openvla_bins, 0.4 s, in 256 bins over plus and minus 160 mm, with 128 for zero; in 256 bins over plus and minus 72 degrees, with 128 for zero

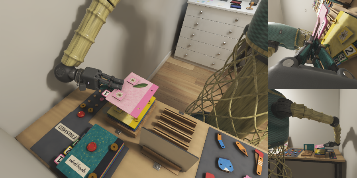R -62 -15 594, 97 24 -3, -13 64 76, 2. Base. Camera 1375, 3 -69 -72

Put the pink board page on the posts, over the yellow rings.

125 147 149 128 129 127 1 128 128 128
